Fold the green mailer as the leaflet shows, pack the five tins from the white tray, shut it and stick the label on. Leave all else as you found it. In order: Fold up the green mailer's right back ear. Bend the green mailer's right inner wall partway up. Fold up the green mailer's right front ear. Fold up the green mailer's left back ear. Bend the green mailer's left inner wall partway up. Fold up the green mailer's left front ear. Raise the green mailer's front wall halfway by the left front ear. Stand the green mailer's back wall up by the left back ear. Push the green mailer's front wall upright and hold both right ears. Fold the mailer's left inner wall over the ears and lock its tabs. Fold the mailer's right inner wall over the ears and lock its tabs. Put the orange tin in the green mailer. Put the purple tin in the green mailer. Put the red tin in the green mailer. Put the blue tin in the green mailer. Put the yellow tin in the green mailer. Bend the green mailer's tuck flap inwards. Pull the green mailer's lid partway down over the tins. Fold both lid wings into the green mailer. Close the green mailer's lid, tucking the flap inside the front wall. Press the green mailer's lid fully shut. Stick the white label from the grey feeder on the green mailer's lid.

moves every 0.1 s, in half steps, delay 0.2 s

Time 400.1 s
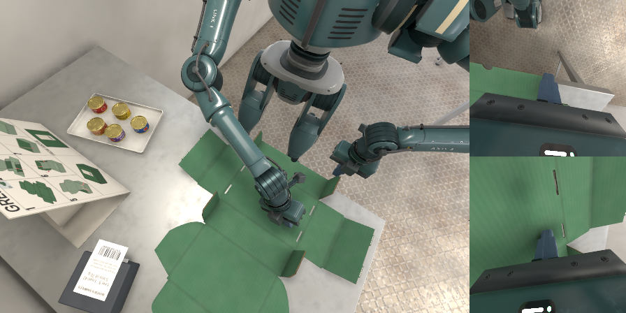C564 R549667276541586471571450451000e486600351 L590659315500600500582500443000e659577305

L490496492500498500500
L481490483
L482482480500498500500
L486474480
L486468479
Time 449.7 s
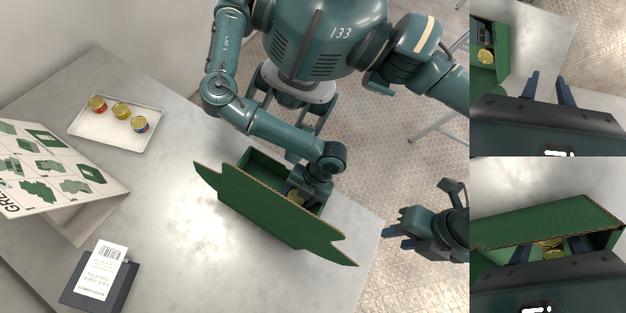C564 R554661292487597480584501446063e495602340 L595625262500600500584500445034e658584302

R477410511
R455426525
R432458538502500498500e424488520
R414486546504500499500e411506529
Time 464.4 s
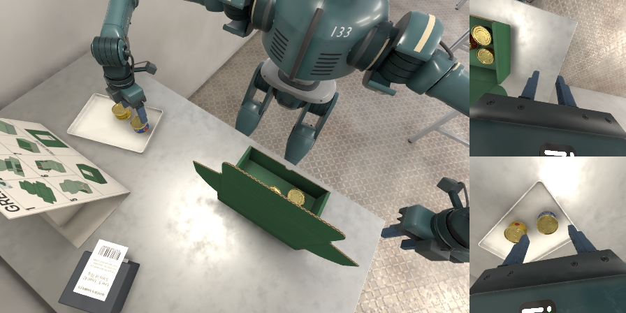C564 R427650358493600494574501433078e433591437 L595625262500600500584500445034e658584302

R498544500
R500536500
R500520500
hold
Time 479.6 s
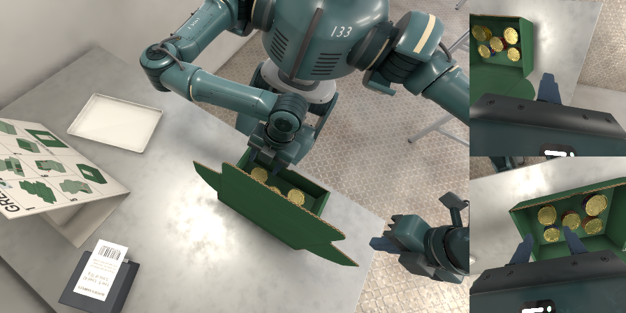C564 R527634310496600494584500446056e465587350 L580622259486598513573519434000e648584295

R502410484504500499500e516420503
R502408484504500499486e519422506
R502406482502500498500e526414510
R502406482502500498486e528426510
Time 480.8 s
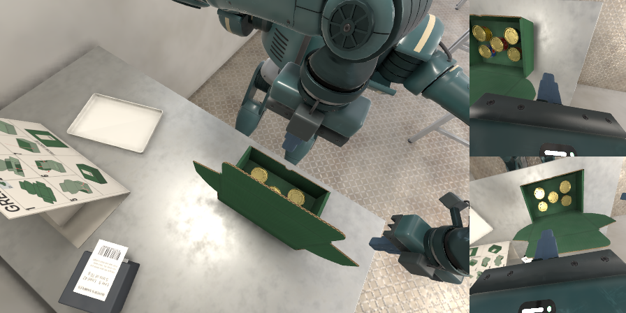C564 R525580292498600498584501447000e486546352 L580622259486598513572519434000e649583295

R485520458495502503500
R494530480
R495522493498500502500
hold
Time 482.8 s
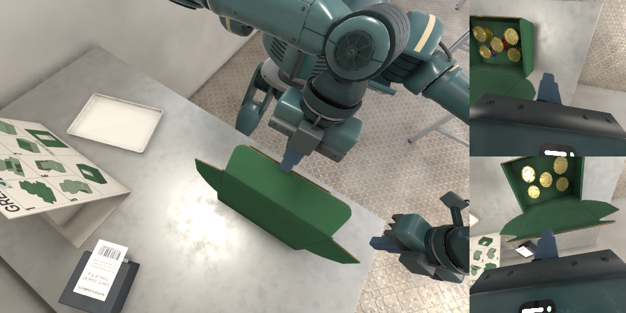C564 R527590289488597479584499447000e482547354 L580622259486598513572519434000e649583295

R504574509485500511500
R496574499485500511500
R492564492486500509500
R490544490490500508500
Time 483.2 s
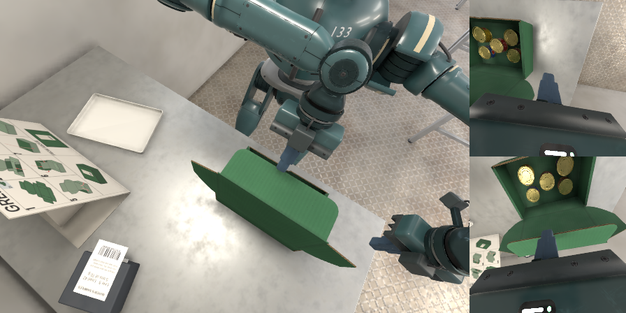C564 R529605293480593469584500446000e479549354 L580622259486598513572519434000e649583295

R495508495500500502500
R502472502507500495500
R503438507514500491500
R503420507519500490500
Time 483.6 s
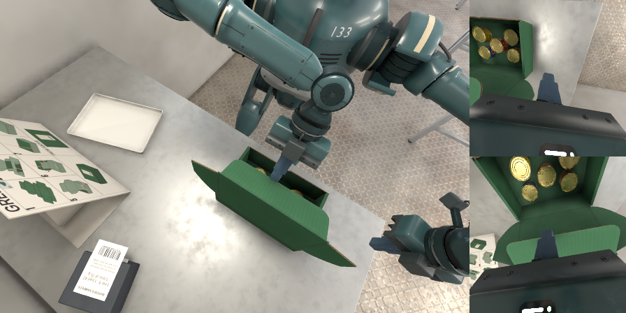C564 R528613292475589462584501446000e479551353 L580622259486598513572519434000e649583295

R499412496521502488500
R492422482521500486500
R483462467524500483500
R476504460529500482500
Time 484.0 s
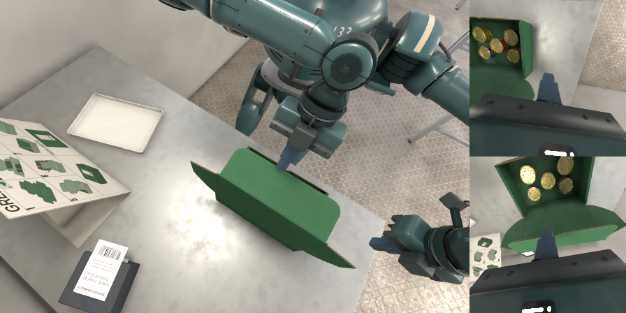C564 R528595292483596476584501446000e480547354 L580622259486598513572519434000e649583295

R473526455529500482500
R474528453524500485500
R475526457514500491500
R477524466
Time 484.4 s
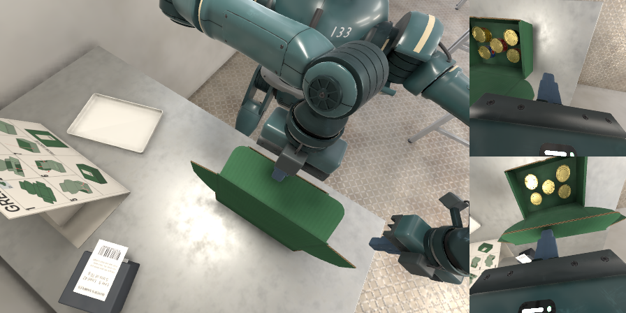C564 R523595285496600494584501446000e484554349 L580622259486598513572519434000e649583295

R486514480
R495504493
hold
hold
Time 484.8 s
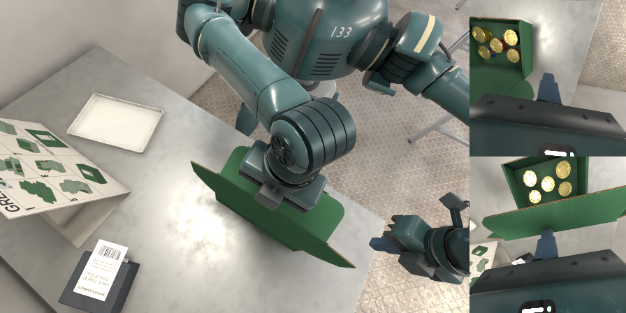C564 R518600278500600501584501446000e489559345 L580622259486598513572519434000e649583295

R494510499500502500500
R493520496
R495526497500502500500
R500524502
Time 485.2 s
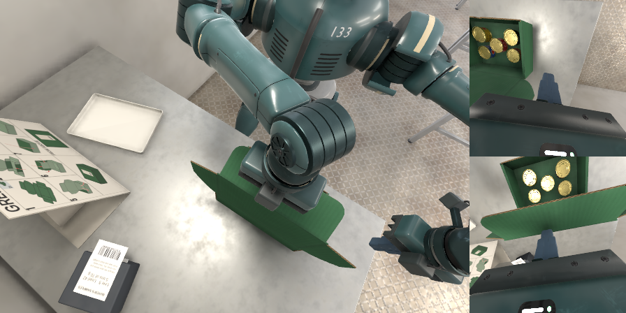C564 R518600278499600501584501446000e489560345 L580622259486598513572519434000e649583295

R506520512
R513514523
R518512531e477488511
R521514535
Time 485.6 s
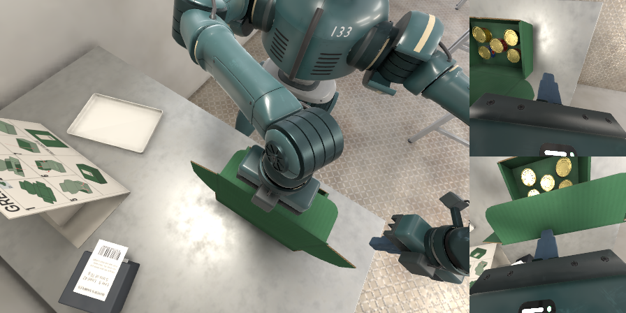C564 R518604278500600500584500445000e486561345 L580622259486598513572519434000e649583295

R523520542
R528524549
R534534559
R540546568
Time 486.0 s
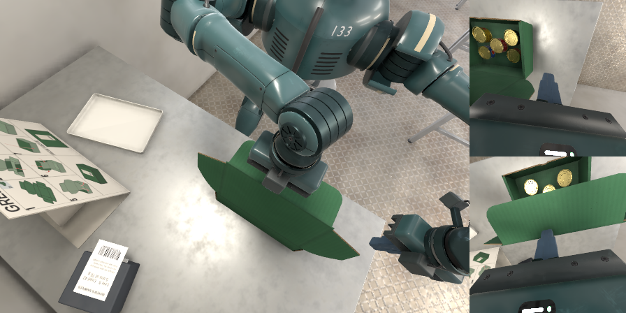C564 R524605287500600500584500445000e480558348 L580622259486598513572519434000e649583295

R540560568
R535568563
R527574553
R523576544
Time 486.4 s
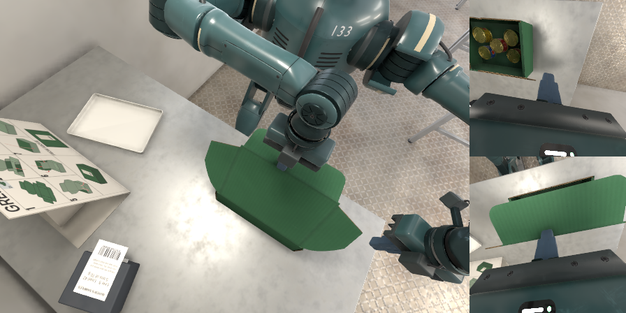C564 R534613301500600500584500445000e476559350 L580622259486598513572519434000e649583295

R519562535
R512542521
R501510504
R491476486
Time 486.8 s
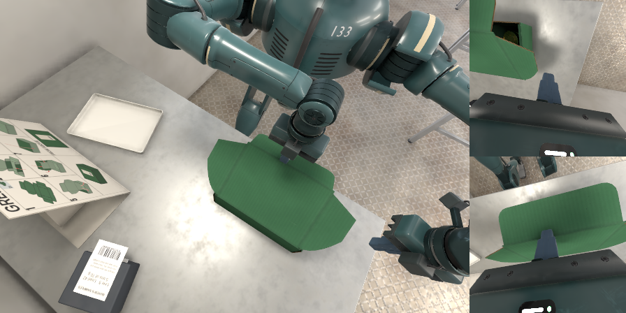C564 R539627310500600500584500445000e475564348 L580622259486598513572519434000e649583295

R480448469e502476509
R472432459
R467424454
R462426459
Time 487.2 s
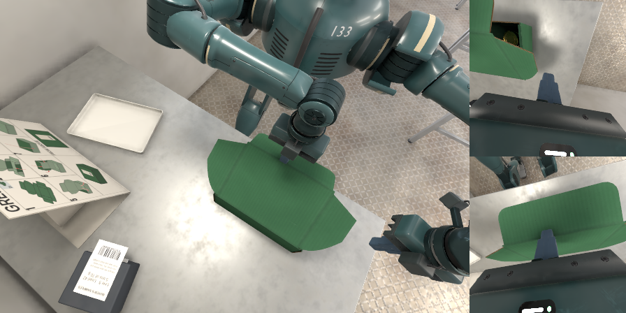C564 R537622307500600501584501445000e475561349 L580622259486598513572519434000e649583295

R445446488498500498500
R424468518495500495500
R414484536495500495500
R415492542495500495500e418500564
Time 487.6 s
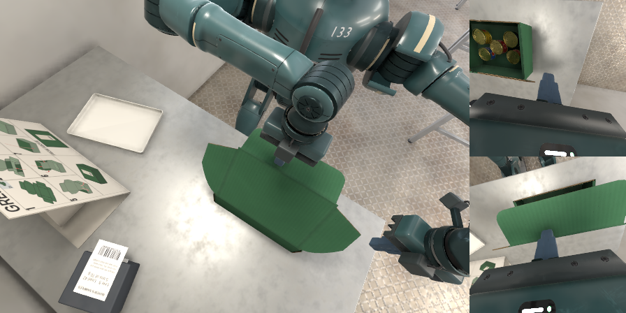C564 R526607301501600500584499445000e469557355 L580622259486598513572519434000e649583295

R417494543495500493500
R417494543497500493500
R414494544497500493500
R416496545497500495500
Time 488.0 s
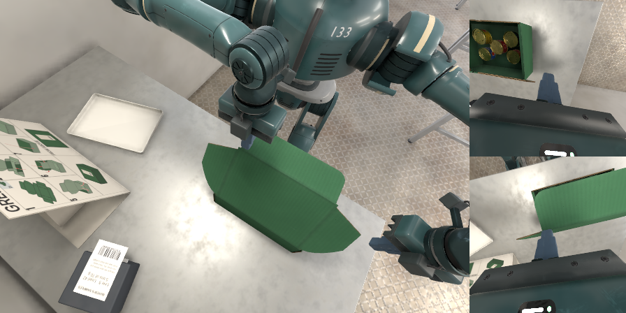C564 R507604310506600496583493445000e451558370 L580622259486598513572519434000e649583295

R421510542497496493500
R429528533497492493500e454530568
R451556518497484493500e467536546
R474576506497478493500e478544524
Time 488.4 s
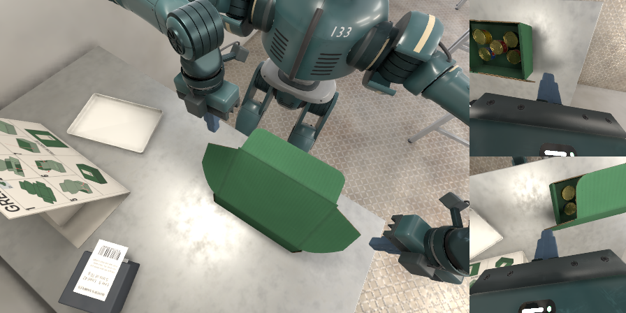C564 R489606319511599493584487447000e439564386 L580622259486598513572519434000e649583295

R488570499497482495500
R492550498498486498500
R496524499
R498508500
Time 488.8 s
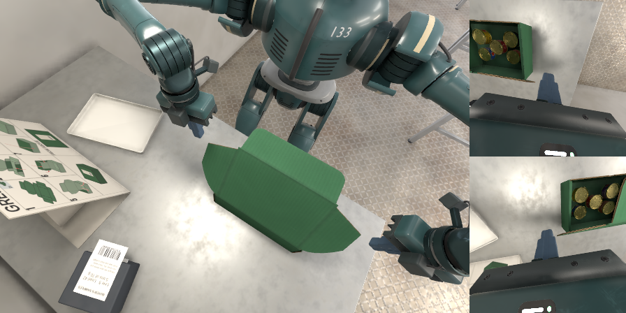C564 R483619321516598493589482458000e436571389 L580622259486598513572519434000e649583295

hold
hold
R492498492
R485498484500498500500
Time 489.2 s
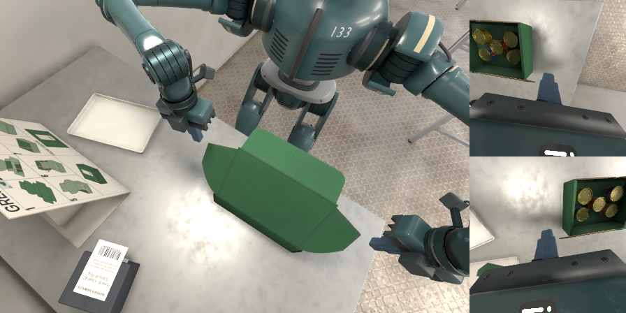C564 R482622321517598493590482461000e435573389 L580622259486598513572519434000e649583295

R489500487
hold
hold
hold
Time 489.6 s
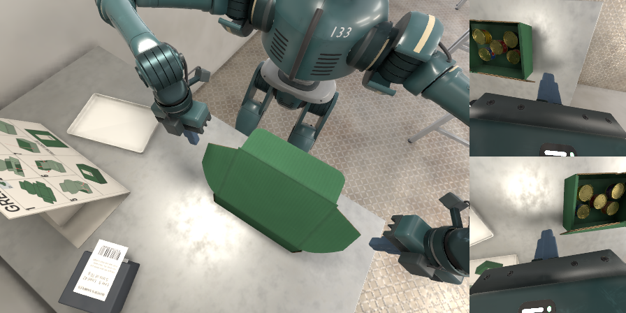C564 R480622318517598493591482462000e436573388 L580622259486598513572519434000e649583295

R514502491 L482500500
R527504481 L463500502
R531506482 L460502505500502500500
R529506490 L467504509
R526508502 L482506518
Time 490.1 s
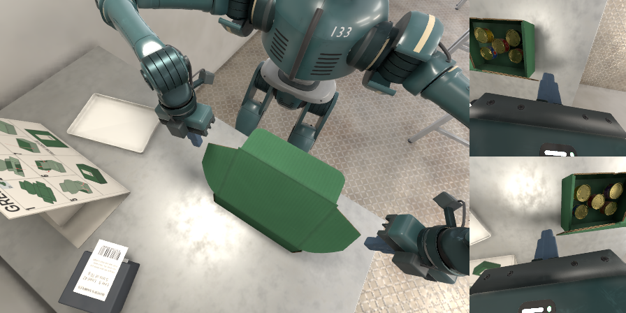C564 R484622316517598493591482462000e437573384 L575622259486598513572519434000e645583292

R526510510 L492508525
R537508510 L490508537
R548504507 L484504546
R557500501497502495500e513490478 L476502554501500504500
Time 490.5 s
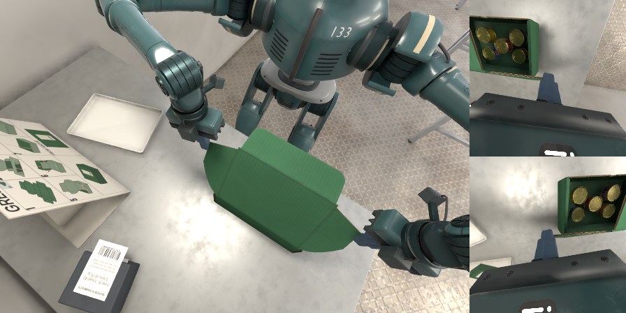C564 R488624317515599494591483461000e438573383 L573623262487598512573518434000e645583292

R556502496498506498500 L474502554502494502500
R553502485498516500500 L463500545502484502500
R546500476498524500500 L456500533502476500500
R535500473500520498500 L458500523502480500500
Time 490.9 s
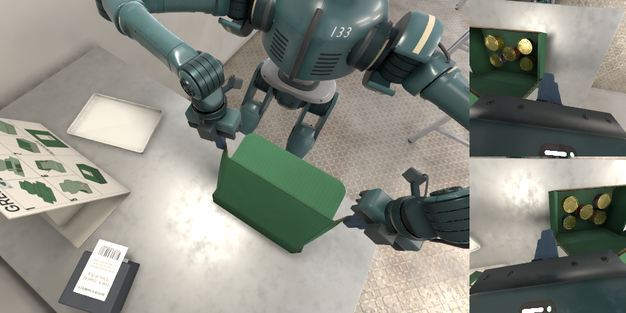C564 R500625317516598493589482458000e442571376 L568624274486598512575518436000e645584293

R526502477500512498500 L467500517500486502500
R518510492495508503500 L485508513495492505500
R513518507488506508500 L501518515490496508500
R511528515483504511500 L511528515485496511500
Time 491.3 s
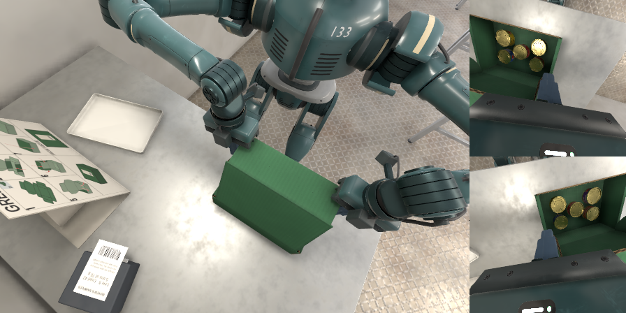C564 R508625312515598490583482447000e446570371 L560624279484598509582519447000e642584291

R511532517479504514500 L513532517480496514500
R510538519476504515500 L511538517476494515500
R511540517474506517500e506494493 L509540516474494517500
R509540514476506515500e512498484 L509540514474494517500
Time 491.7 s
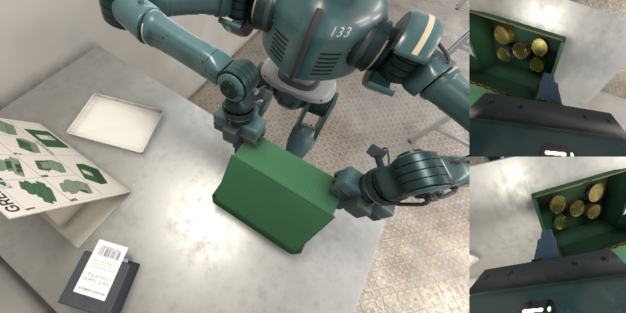C564 R510630315507597478582482446000e445570371 L562629282476597498582519447000e649586295

R508536512479504514500e515504481 L508536512478496516500
R505530507481504512500 L505528507483496511500
R501520504486502509500 L503522505488498508500
R488498510 L500510502493498505500
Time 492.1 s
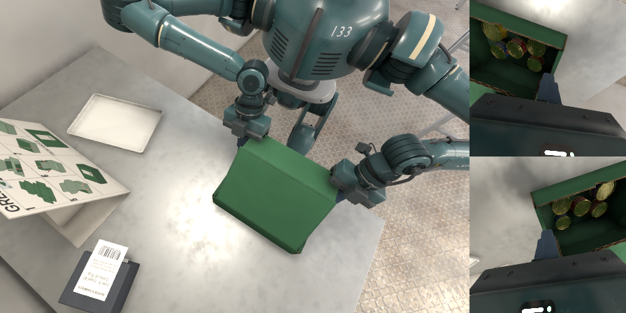C564 R512639318493591459583482447000e448570368 L564638285464591477582519447000e660590303

R473482512500500500500
R462472498508498494500
R454470475516496485500
R455472453523494481500
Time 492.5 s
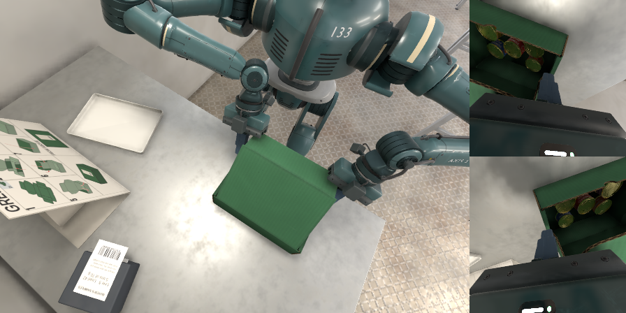C564 R509639320491589455583482447000e446570370 L564640285462588473583519447000e661590304

R460476442526492477500
R463478434526492477500
R465480435525492479500
R488486434520494482500
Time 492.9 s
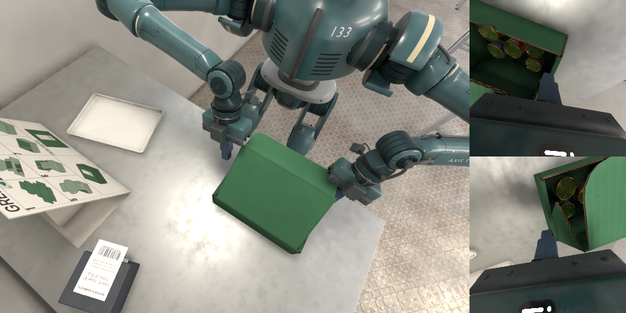C564 R499632310508596471582478447000e441571377 L564640285462588473583519447000e661590304

R513492433516496485500
R543500434510496492500
R567506439e560500432
R579510442e566498435
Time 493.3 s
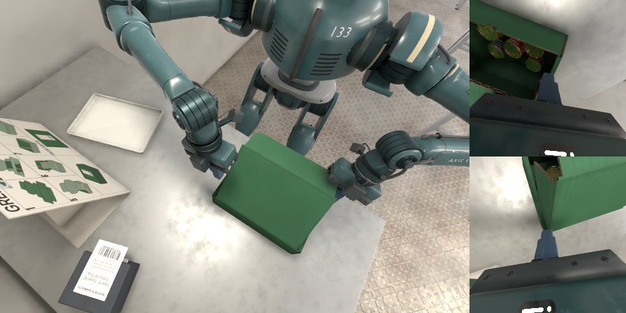C564 R497630297520597485581475447000e446574369 L564640285462588473583519447000e661590304

R581508440 L502500498
R578510444 L515492497
R573512449 L530478496
R556522471 L538458504507502495500
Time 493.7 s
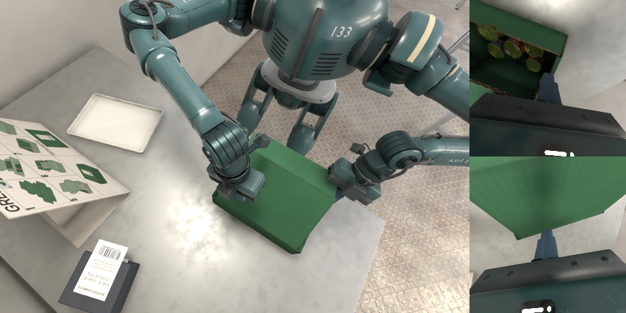C564 R513631284521597487581475448000e461574354 L565640285462589473583519447000e661590304

R538532496 L542444515515504489500
R522532513 L535436528522506484500
R515528518 L526434541525506481500
R510522512 L506440548525506481500e470476469
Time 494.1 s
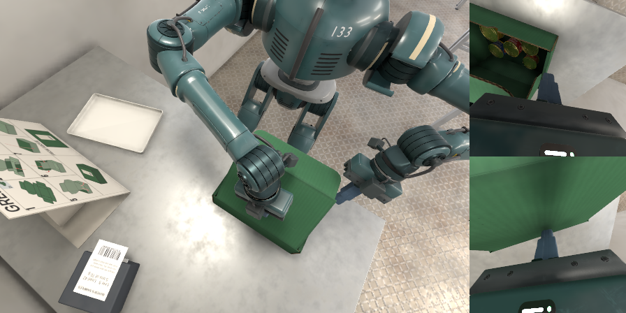C564 R525636277521597487581475448000e472577347 L572632286465591478583519447000e666587309

L484452554522504484500e452472457
L455472554512502490500
L431494550
L422504548
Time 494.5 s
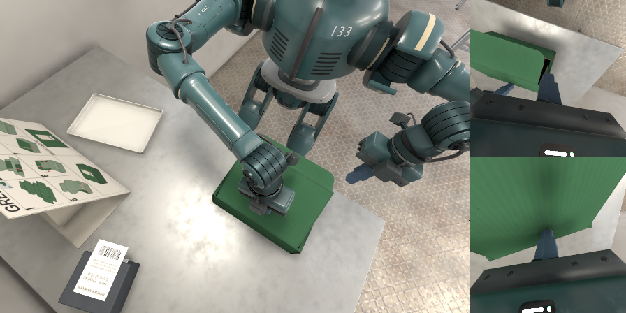C564 R527639280521597487581475447000e471578347 L572618298477597497583517447000e657581300

L419504550
L422502548e407478457
L426502545
L441502536
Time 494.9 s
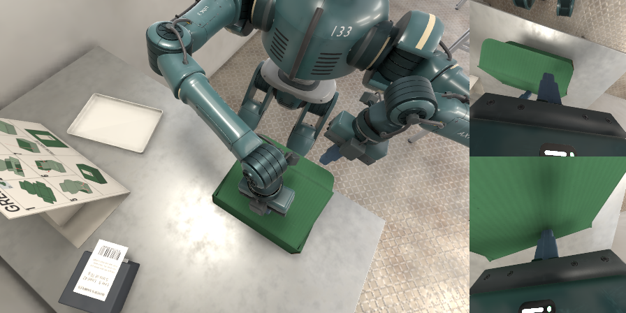C564 R527639280521597487581475447000e471578347 L556619309478598497583517447000e636577289

L458502523
L479500512
hold
hold
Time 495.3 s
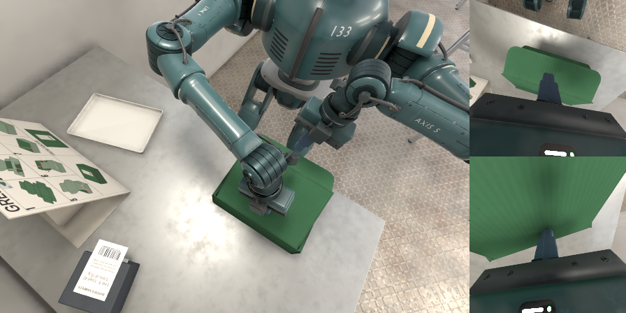C564 R527639280521597487581475447000e471578347 L545619316478598497583517447000e625575286

hold
hold
R500502502 L500516500
R498500502 L502530500
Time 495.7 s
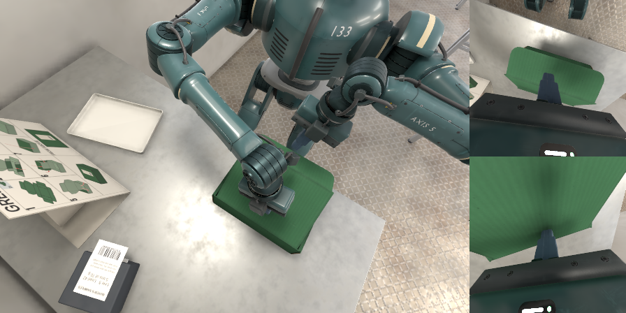C564 R527639280521597487581475447000e471578347 L544619316478598497583517447000e624575286

L502536498
R498500502 L500536498
R500502502 L497534495498500502500
R499504504 L494532490495498505500
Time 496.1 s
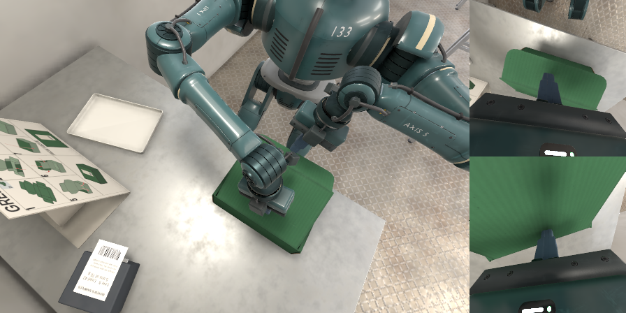C564 R527639280521597487581475448000e471578347 L544624316478598497583517447000e624578285

L489532483490498508500
R499506504 L486534479488498508500
L485530476488498508500
R499506504 L483524474488498506500e496504499
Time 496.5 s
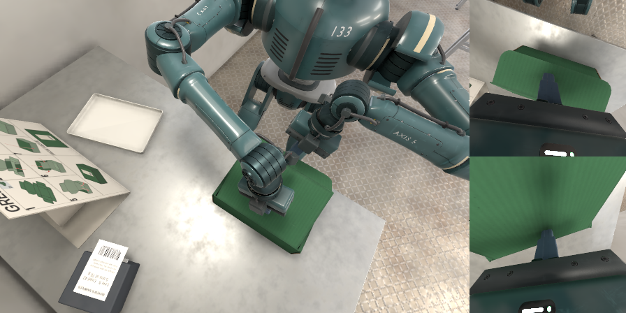C564 R527639280521597486581475448000e470578347 L543631314475597493583518447000e625582285

R499506504 L487518477e496500499
R501508504 L490514481498498502500e498508500
R503512507 L494518490e498514500
R502516509 L498524498e498514500
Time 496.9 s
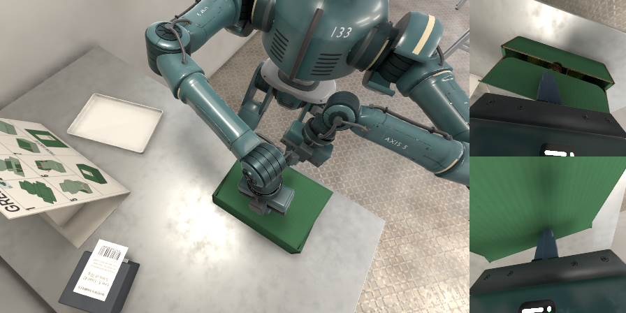C564 R527639280521597486581474448000e470579347 L540637310471595486583517446000e624584285

R504520509 L500526502e500510498
R502520509 L502526502e500514502
R502518509 L502518502
R501516506502500500500 L502506502
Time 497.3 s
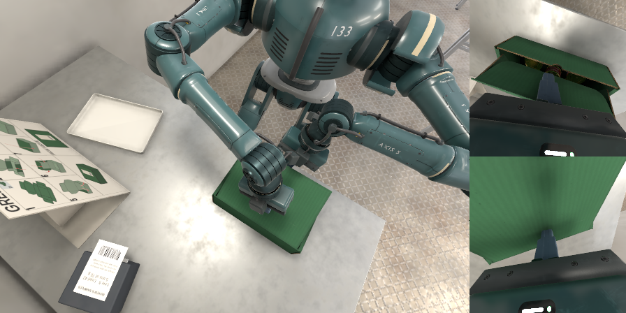C564 R528641281521597486581474448000e470579348 L540642310471595486583517447000e624588285

R501518506 L509494514
R501518506 L519482525500500498500
R501516506 L525464518501500486500
R501514504 L526450502502502474500
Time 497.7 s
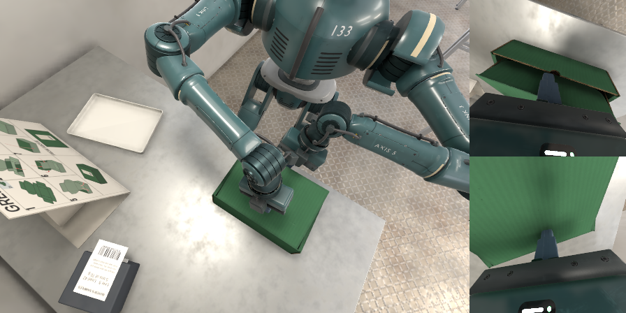C564 R528642281521597485581474448000e470580348 L541644312471595486583517447000e624588285

R501512504 L515450481505502477500
R499510504 L502462462510502484500
R499510504 L492490455511502496500
R497504503 L484516460507500506500
